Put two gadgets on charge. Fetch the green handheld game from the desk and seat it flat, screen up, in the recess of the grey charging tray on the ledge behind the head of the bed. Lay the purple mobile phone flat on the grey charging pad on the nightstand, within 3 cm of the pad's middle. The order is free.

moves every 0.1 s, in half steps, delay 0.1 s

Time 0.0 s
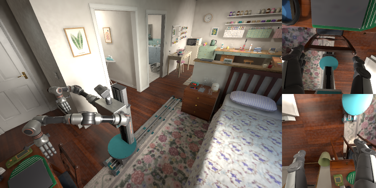C531 R266700520500600500578500437126t500425645i523574647m500574647r477574647e270680594 L313697385500600500422500563126t500576645i523426647m500426647r477426647e387658422

hold
B502500505
B509500518
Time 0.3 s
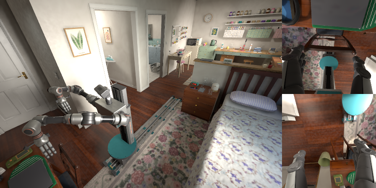C531 R266700520500600500578500438126t500425645i523574647m500574647r477574647e270680594 L313697384500600500422500562126t500576645i523426647m500426647r477426647e387658422

B517500534
B525499549
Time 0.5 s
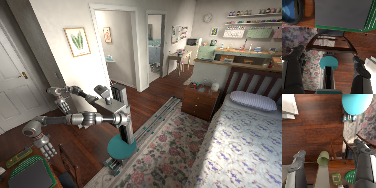C531 R265700514500600499580500440126t500425645i523574647m500574647r477574647e267680590 L317696380500600499420500560126t500576645i523426647m500426647r477426647e389658421

B530498559
B532497564
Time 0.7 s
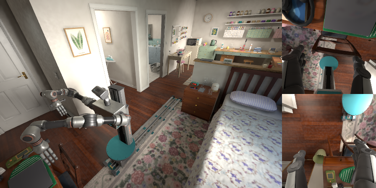C531 R262700496500600500585500447126t500425645i523574647m500574647r477574647e259680575 L325697367500600500415500553126t500576645i523426647m500426647r477426647e393658416

B531496563
B528495558
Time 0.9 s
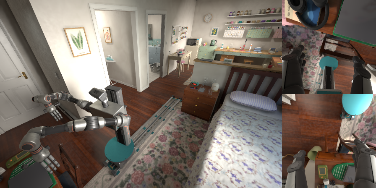C531 R261700471500600500591500458126t500425645i523574647m500574647r477574647e246680544 L339697351500600500409500542126t500576645i523426647m500426647r477426647e402658406

B523494548
B516495534
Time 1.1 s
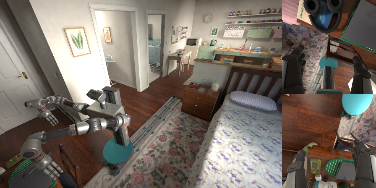C531 R261700459500600500593500464126t500425645i523574647m500574647r477574647e243680535 L347697344500600500407500536126t500576645i523426647m500426647r477426647e405658404

B508498517
hold
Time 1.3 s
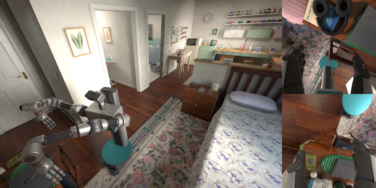C531 R261701450500600500595500469126t500425645i523574647m500574647r477574647e238680521 L352698339500600500405500531126t500576645i523426647m500426647r477426647e409658401

hold
hold
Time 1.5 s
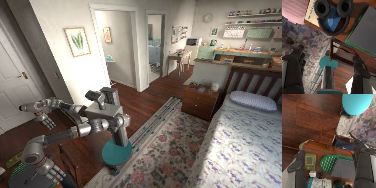C531 R261700450500600500595500469126t500425645i523574647m500574647r477574647e238680521 L352697340500600500405500531126t500576645i523426647m500426647r477426647e408658401

hold
hold
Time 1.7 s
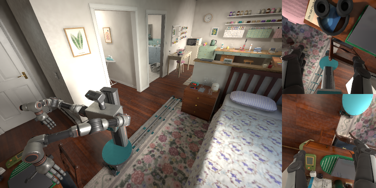C531 R261700451500600500595500468126t500425645i523574647m500574647r477574647e238680521 L352697340500600500405500531126t500576645i523426647m500426647r477426647e408658401

hold
hold
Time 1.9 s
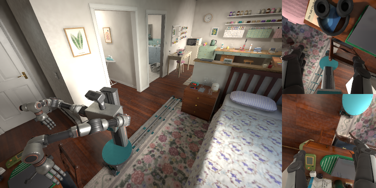C531 R261700451500600500595500468126t500425645i523574647m500574647r477574647e238680521 L352697340500600500405500531126t500576645i523426647m500426647r477426647e408658401

hold
hold
R486506491500502500500t500503500i500497500m500497500r500497500
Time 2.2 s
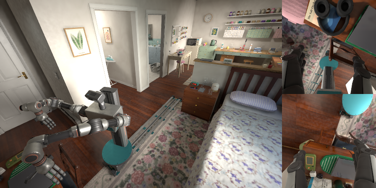C531 R261700451500600500595500468126t500425645i523574647m500574647r477574647e238680521 L352697340500600500405500531126t500576645i523426647m500426647r477426647e408658401

R469512480t500509500i500491500m500491500r500491500e495510487
R448518467499504498500t500512500i500488500m500488500r500488500e493514477
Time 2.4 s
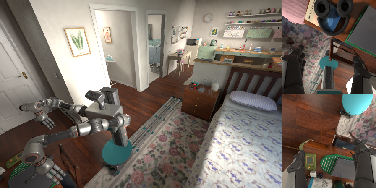C531 R260701450500600500595500468126t500425645i523573647m500573647r477573647e238680521 L352697340500600500405500531126t500576645i523426647m500426647r477426647e408658401

R430526454499508498500t500507500i500499500m500499500r500499500e495510476
R419530446500510500500t500506502i500499501m500499501r500499501
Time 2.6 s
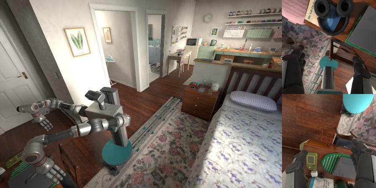C531 R254703446501600500594499467115t500432646i523565647m500565647r477565647e237682519 L352697340500600500405500531126t500576645i523426647m500426647r477426647e408658401

R413532442500510500500t500497499i500499499m500499499r500499499
R413536442498508501500t500500499
